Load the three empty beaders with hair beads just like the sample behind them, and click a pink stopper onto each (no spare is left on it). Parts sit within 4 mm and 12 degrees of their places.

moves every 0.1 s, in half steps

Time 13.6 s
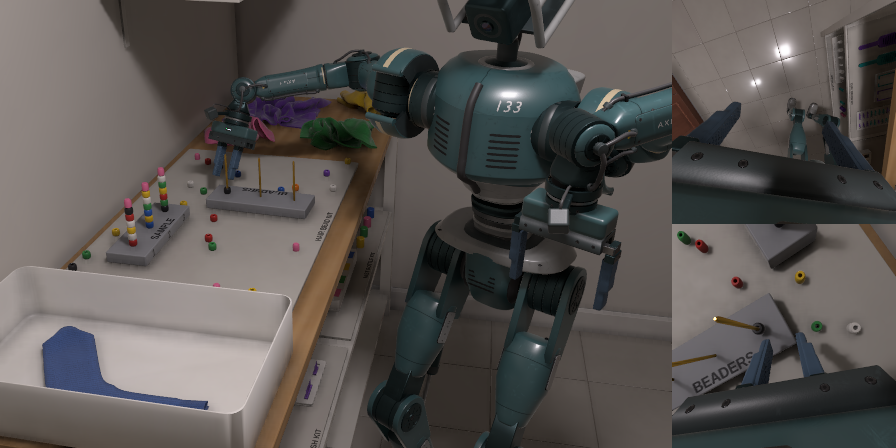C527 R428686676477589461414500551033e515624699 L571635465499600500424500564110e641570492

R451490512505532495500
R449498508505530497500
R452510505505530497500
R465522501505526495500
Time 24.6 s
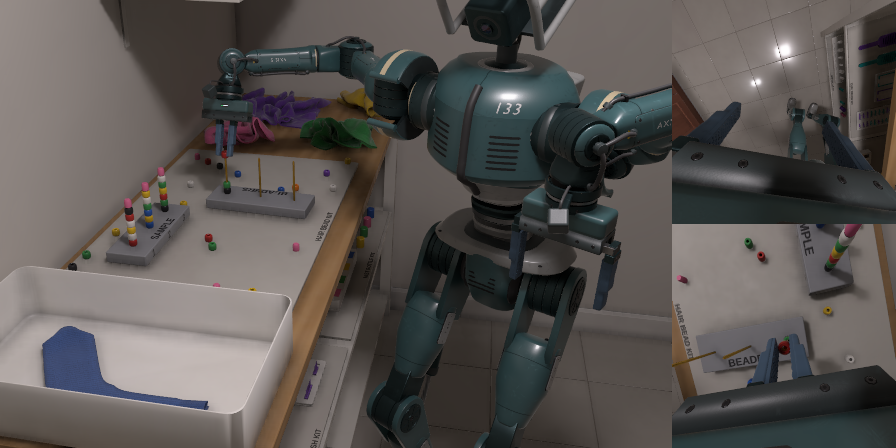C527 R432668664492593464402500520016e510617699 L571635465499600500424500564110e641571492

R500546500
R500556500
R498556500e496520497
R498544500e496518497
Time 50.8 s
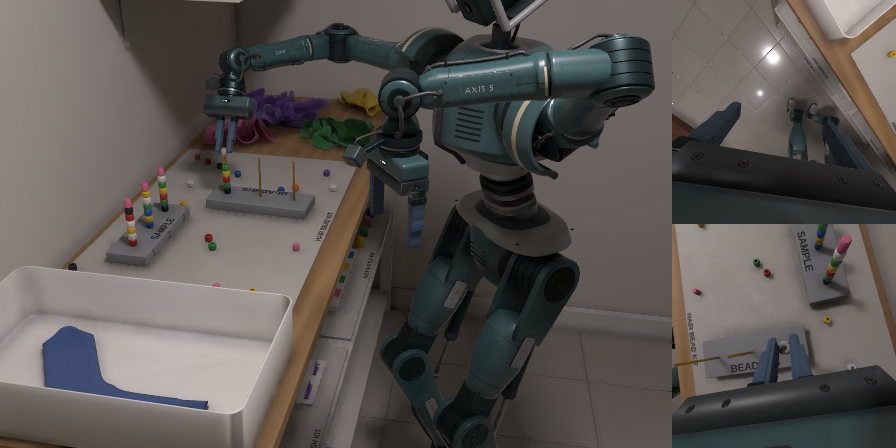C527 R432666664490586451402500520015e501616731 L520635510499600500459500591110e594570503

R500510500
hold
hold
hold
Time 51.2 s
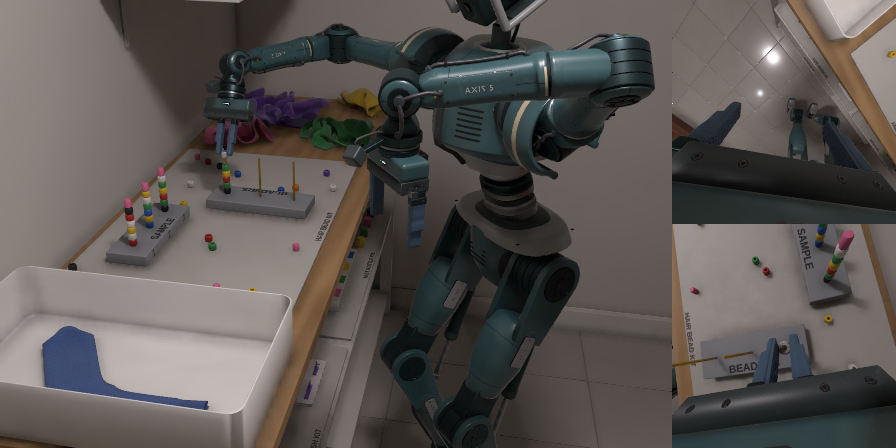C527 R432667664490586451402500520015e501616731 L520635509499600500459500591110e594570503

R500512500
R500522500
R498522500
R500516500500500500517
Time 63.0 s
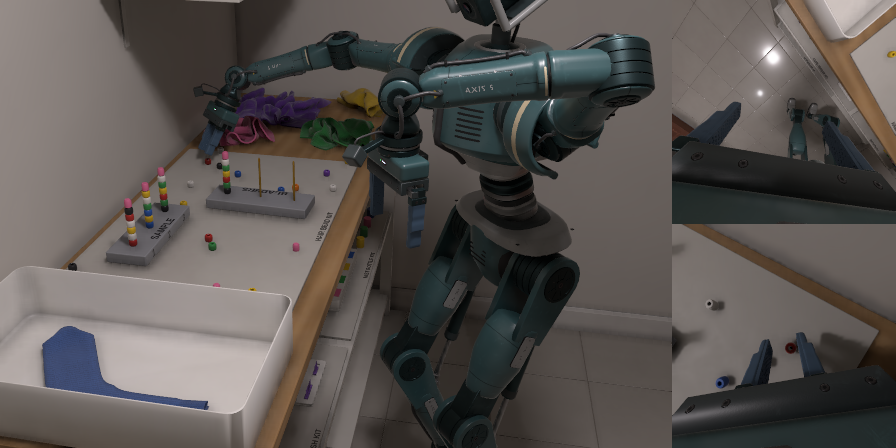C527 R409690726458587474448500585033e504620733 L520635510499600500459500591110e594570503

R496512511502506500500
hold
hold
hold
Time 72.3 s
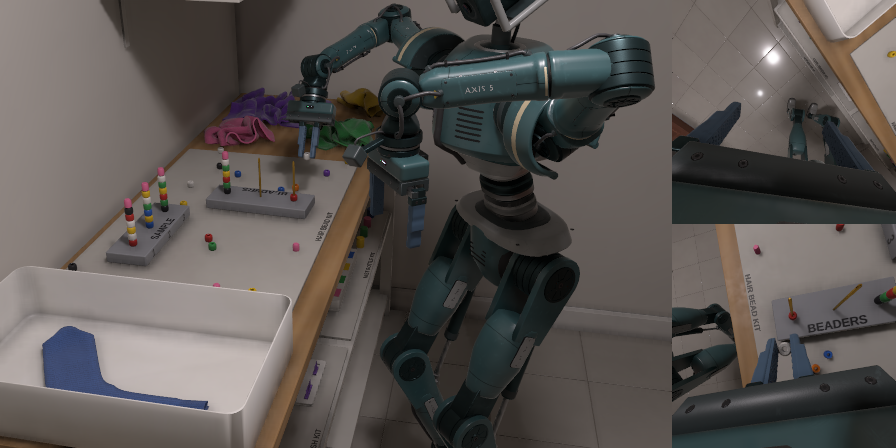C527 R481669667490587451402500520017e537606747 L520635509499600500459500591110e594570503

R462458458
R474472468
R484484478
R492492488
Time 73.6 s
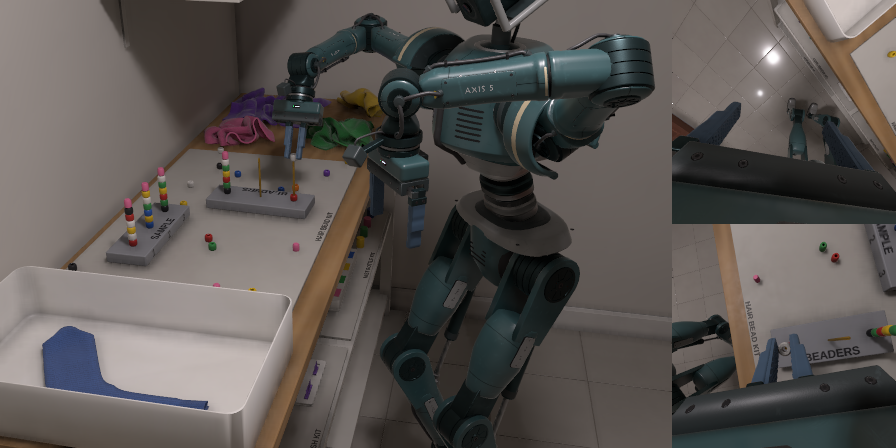C527 R474665653490587451402500520016e521612743 L520635510499600500459500591110e594570503

R500510500
hold
hold
R500500500
R500504500
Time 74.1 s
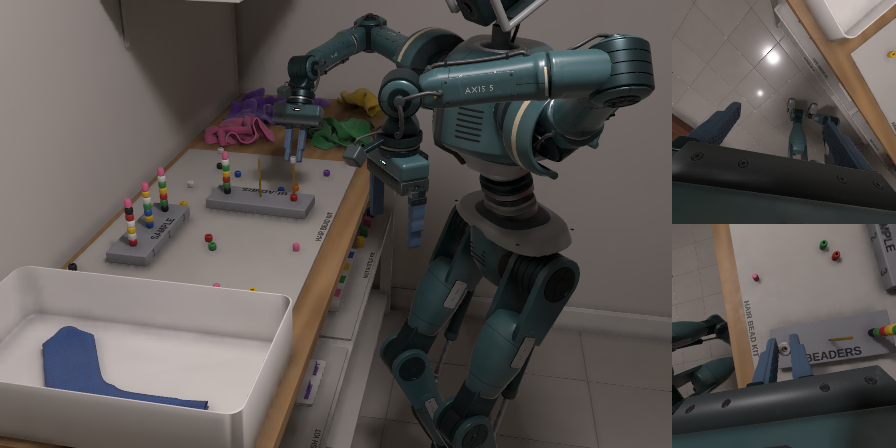C527 R473666653490587451402500520016e521612743 L520635509499600500459500591110e594570503

R500518500
R500536500
R498552500
R498560500
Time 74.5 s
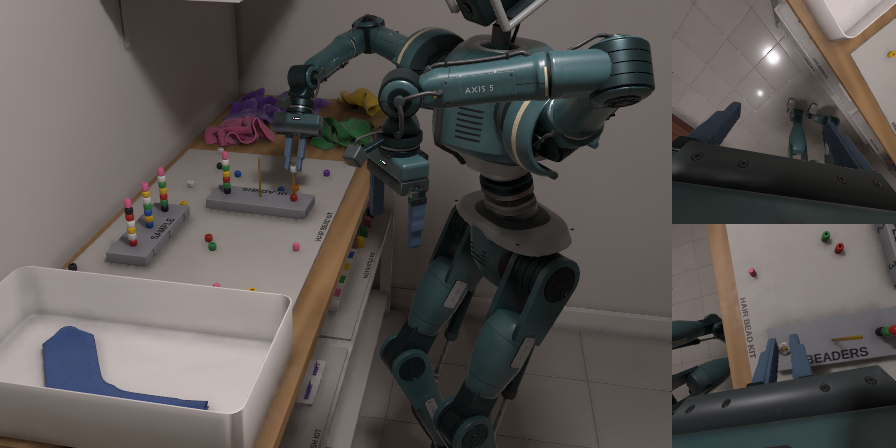C527 R473672653490587451402500520016e520612742 L520635509499600500459500591110e594570503

R500558502
R500552502
R500538500
R500524500502500500516
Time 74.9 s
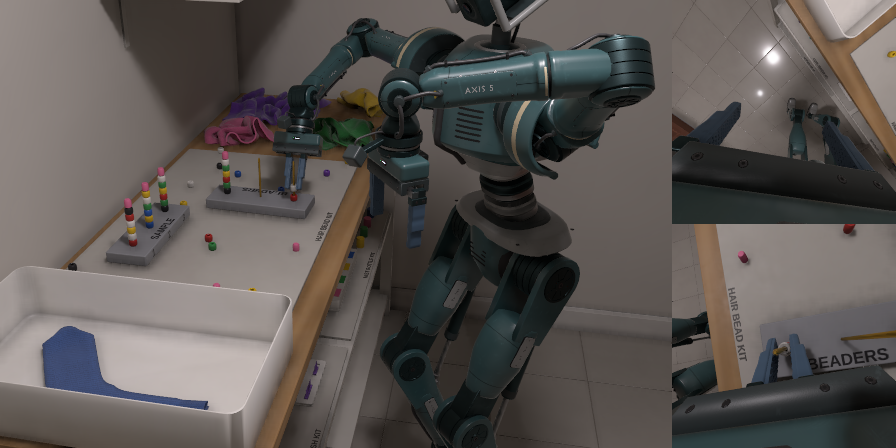C527 R473685653490587451402500520016e517614741 L520635509499600500459500591110e595570503

hold
R500502500
hold
hold
hold
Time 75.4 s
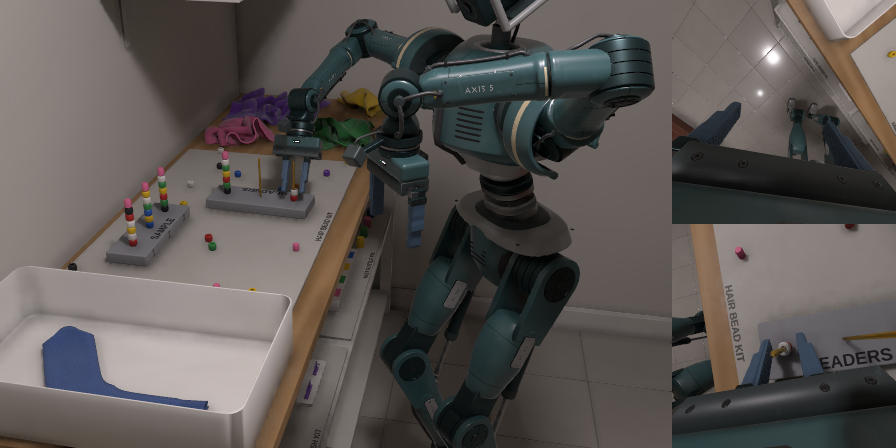C527 R473686653490587452402500520032e517614741 L520635509499600500459500591110e594570503

R508500522502502500500
R517500548506502499500
R526502573511502498500
R536504587515502495500
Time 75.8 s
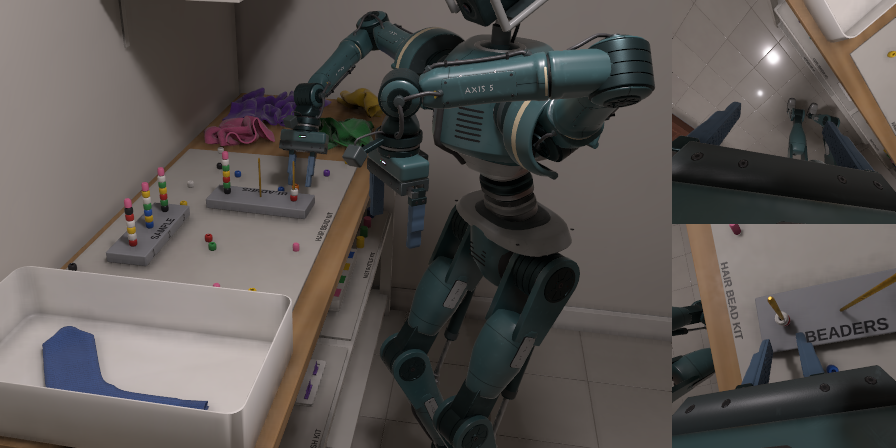C527 R478687665490590457402500521032e524610744 L520635510499600500459500591110e594570503

R538504593517504495500e570466518
R541504592519504496500
R541506592519504496500
R542506594519504496500
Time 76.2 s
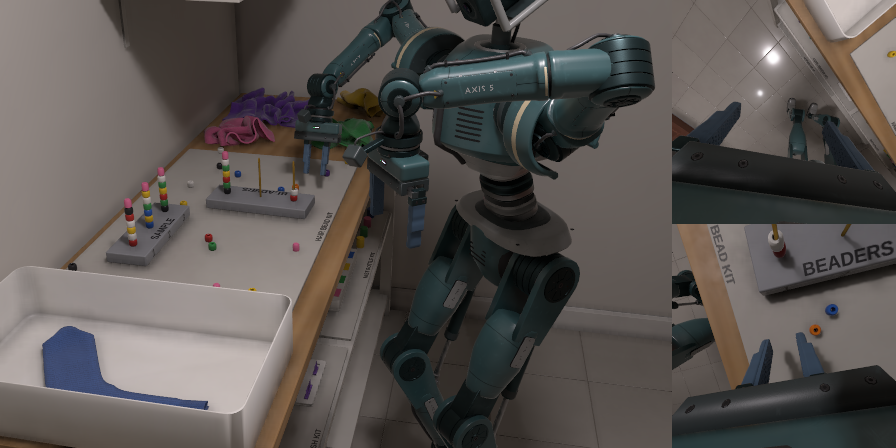C527 R487687686492595470403500524032e539602747 L520635509499600500459500591110e594570503

R542506594517504495500
R543506592518504493500
R543508592520504494500e552470494
R543508592520504494500
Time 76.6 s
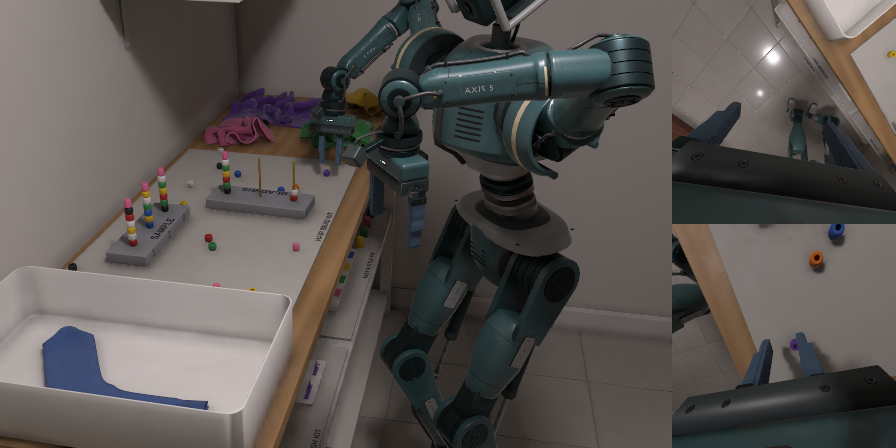C527 R496689706495599484404500527032e552593746 L520635509499600500459500591110e594569503

R541508592517504495500
R541508590517504495500
R539510581517502495500
R532510566513502495500
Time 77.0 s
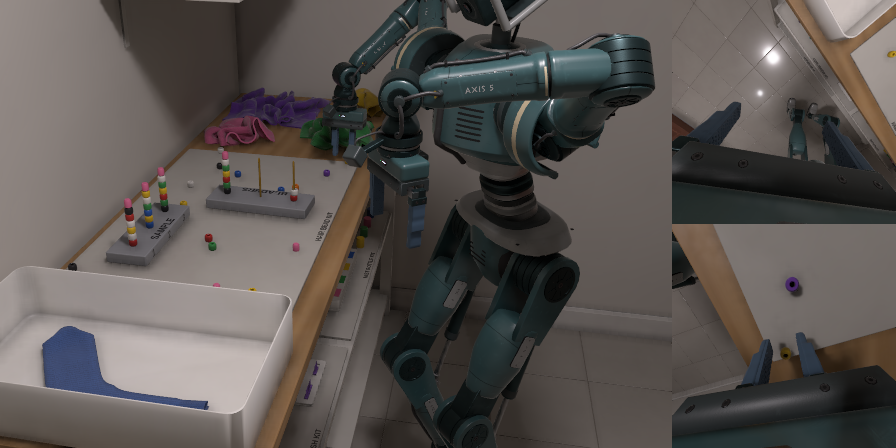C527 R504690723498600495404500529032e560587743 L520635509499600500459500591110e594569503

R521510547511502496500e511496496
R512510529e506502499
R505506513
hold
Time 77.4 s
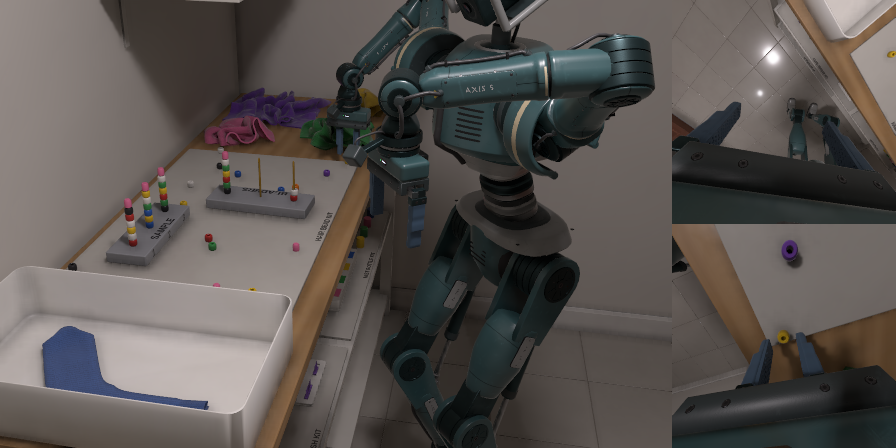C527 R507692730500600499405500530032e562586743 L520635509499600500459500591110e594570503

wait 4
R498500498
hold
hold
hold
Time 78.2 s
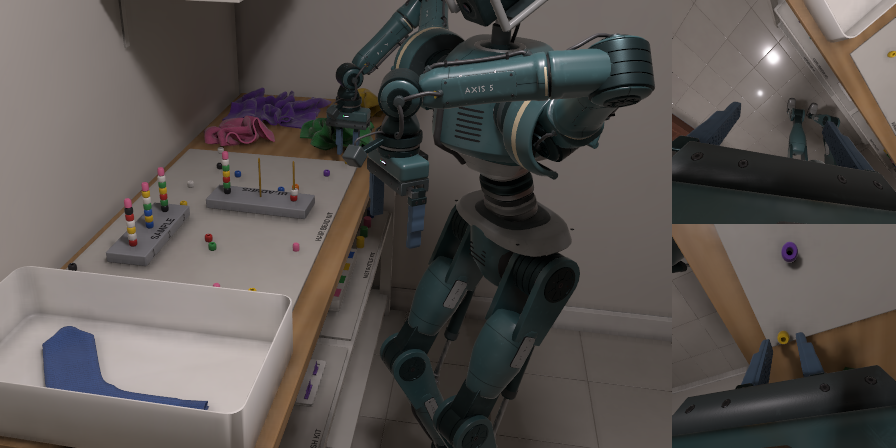C527 R507692730500600499404500530032e561586743 L520635509499600500459500591110e594570503

R502520500
R502538500502500500500
R502534500
R500518500500500500474
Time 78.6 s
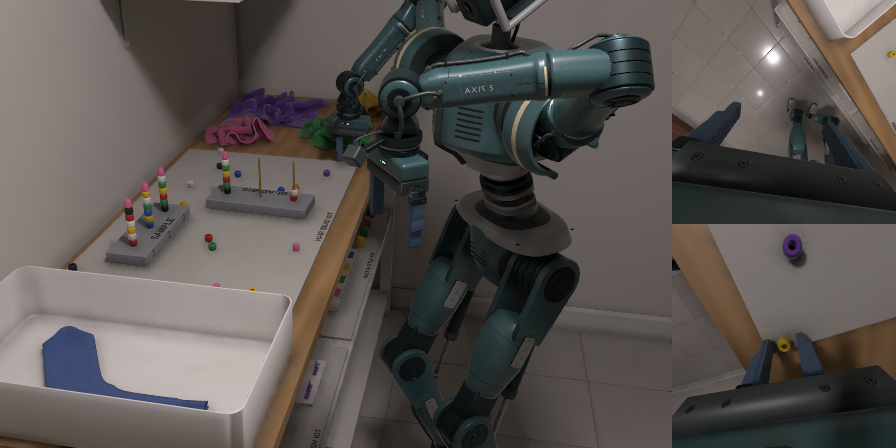C527 R507698730500600500404500529032e558588744 L520635510499600500459500591110e594570503

hold
R500498500
hold
hold
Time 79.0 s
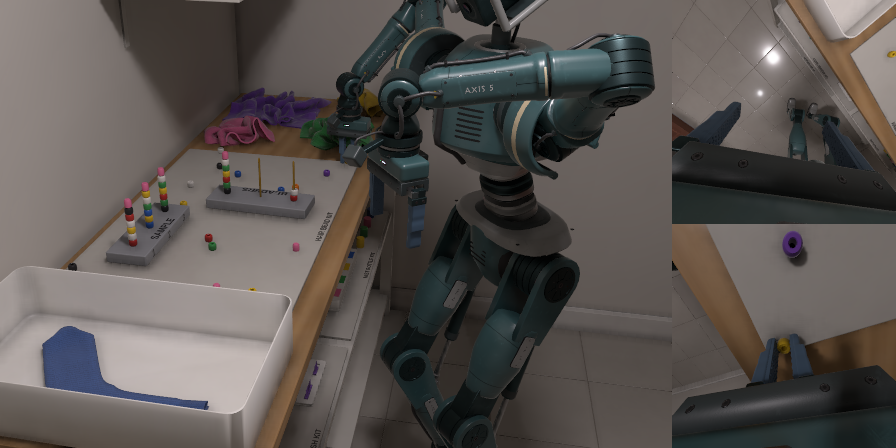C527 R508698730500600500404500530017e557589744 L520635509499600500459500591110e594570503

hold
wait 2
R494480489
R488460471
R476450446
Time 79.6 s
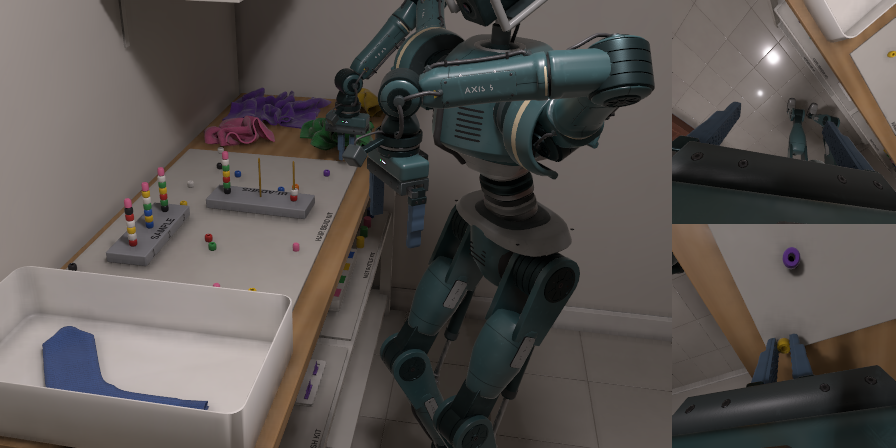C527 R506694727500600500405500530016e558587744 L520635510499600500459500591110e594570503

R466450428e487508504
R462452417e472518509
R460456414e459524510
R460460414e445530509
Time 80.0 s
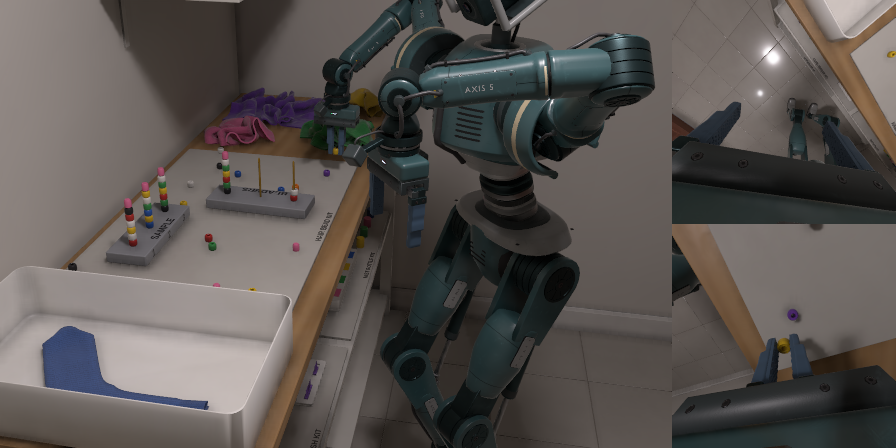C527 R498683710500600500404500530016e553590745 L520635509499600500459500591110e594569503

R461460412e433538507
R459462410e422546505
R459464410
R459464410
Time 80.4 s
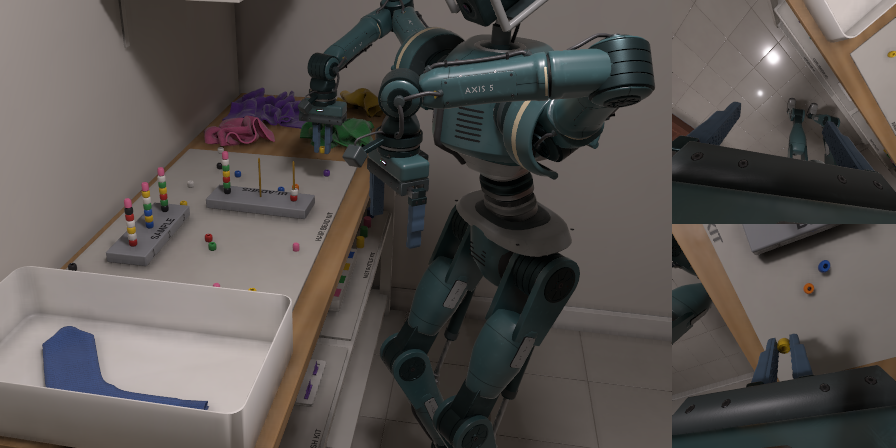C527 R490676693500600500404500530016e536600746 L520635509499600500459500591110e594570503

R459464410
R459466410
R459468412500502500500
R463472421
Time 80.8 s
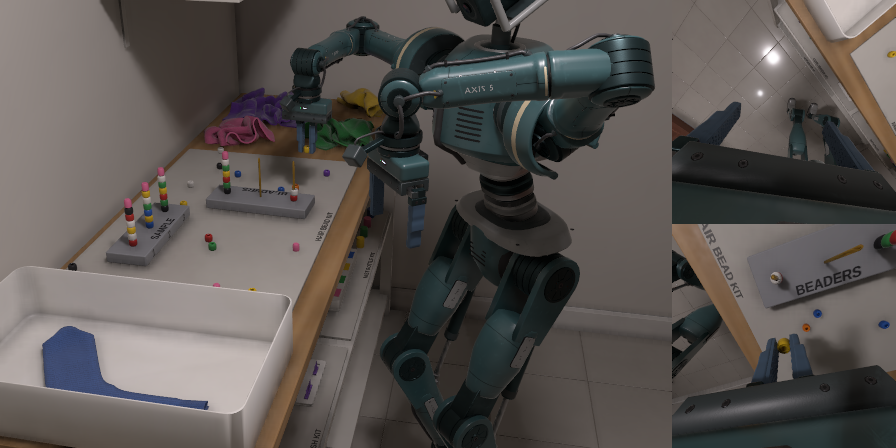C527 R480667671500600500405500530016e512615738 L520635510499600500459500591110e594570503

R470478435
R481486453
R488494469
R493498484
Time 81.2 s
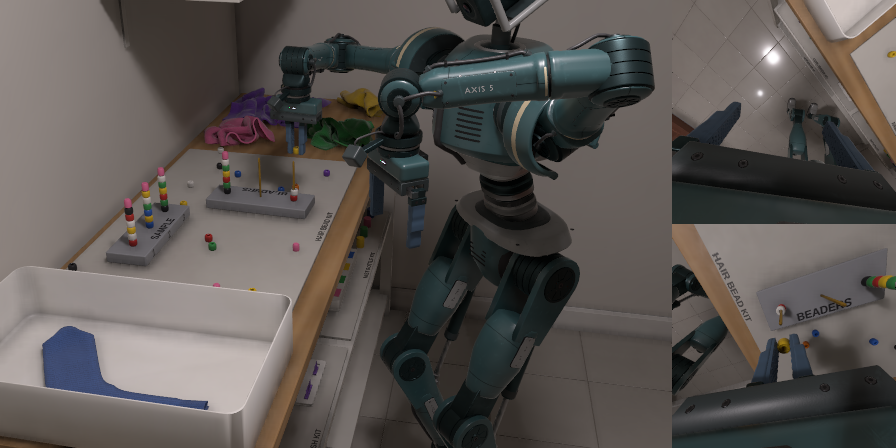C527 R475664660500600501405500530016e500623729 L520635509499600500459500591110e594570503

hold
R500500500498500500500
hold
hold
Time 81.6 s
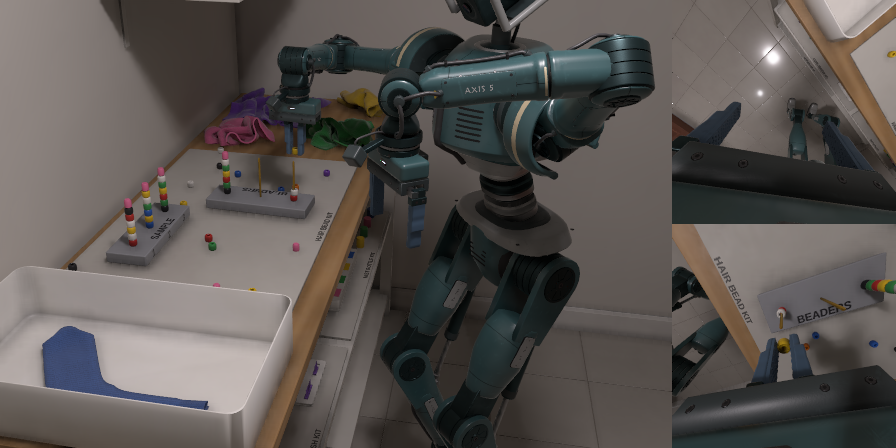C527 R475664659500600500405500530016e500623729 L520635509499600500459500591110e594570503

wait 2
R500500502
hold
R500502502
hold
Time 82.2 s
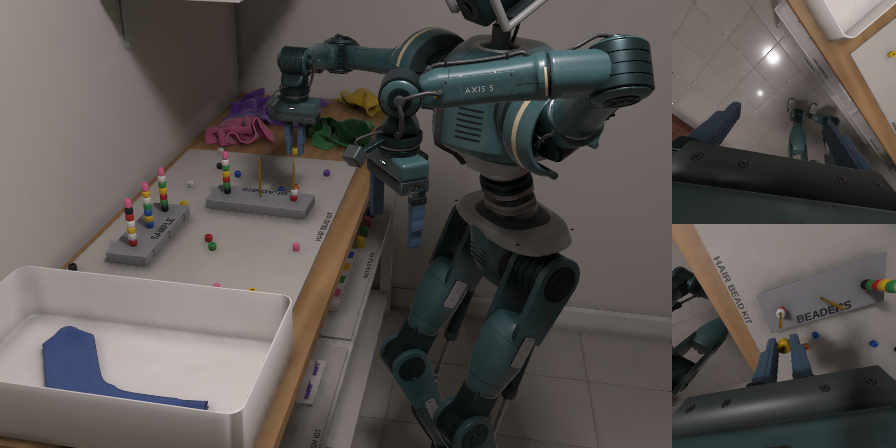C527 R475664659500600500405500530016e500623729 L520635509499600500459500591110e594570503

R502500500
hold
R498502491e493498494
R491504476
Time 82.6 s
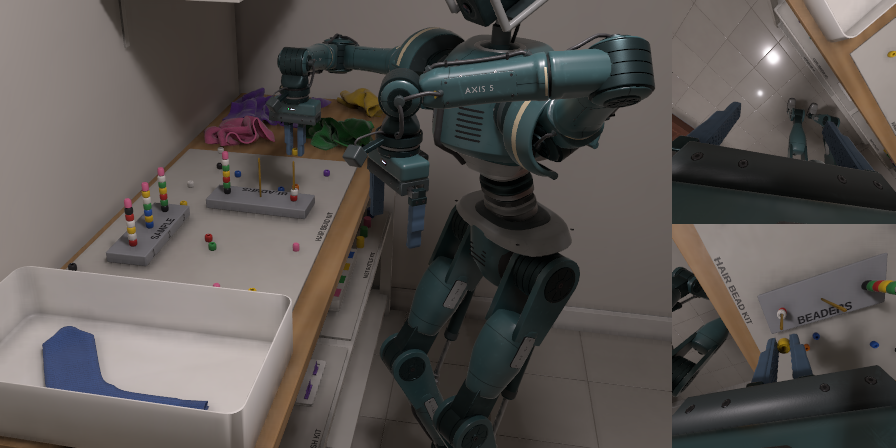C527 R474664658500600500405500530016e500622729 L520635510499600500459500591110e594570503

R489508471
R495512485
R499514496
R500514500
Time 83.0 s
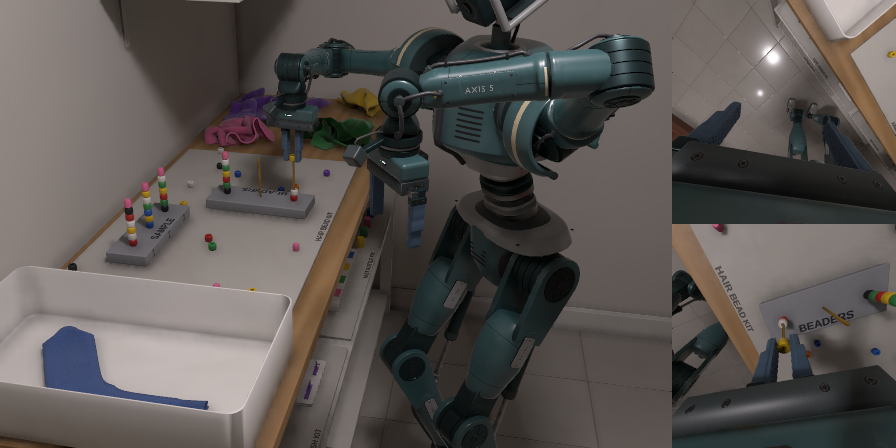C527 R473666655500600500405500530016e497624725 L520635509499600500459500591110e595570503

R500512500
hold
hold
hold
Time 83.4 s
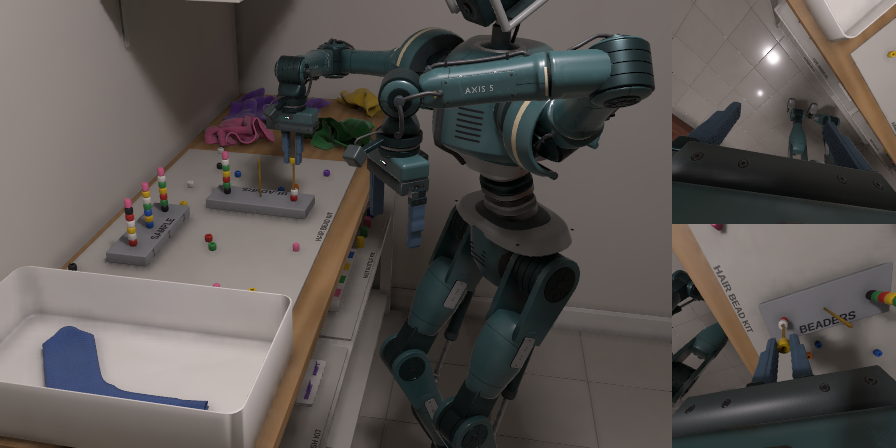C527 R473668655500600500405500530016e497625726 L520635509499600500459500591110e595570503

R500524502
R500548502
R500560500
R498560500
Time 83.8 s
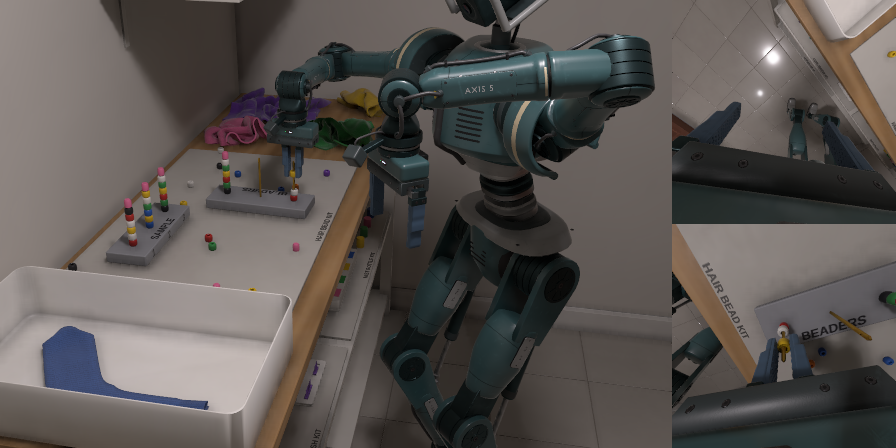C527 R474678655500600500405500530016e498627726 L520635509499600500459500591110e595570503

R500548500
R500530500500500500516
R500514500
hold
